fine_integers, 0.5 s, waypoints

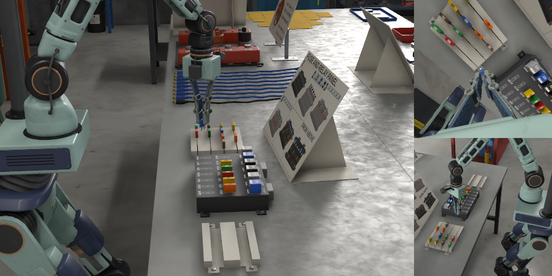R 425 204 931, -1 0 -100, 88 -48 -1, 8. Base. Camera 387 -1618 1558, 2 93 -36, 100 -4 -3
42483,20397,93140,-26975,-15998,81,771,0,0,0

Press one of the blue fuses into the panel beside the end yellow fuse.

46844,11700,92807,-30612,-7074,107,0,-1,3,0
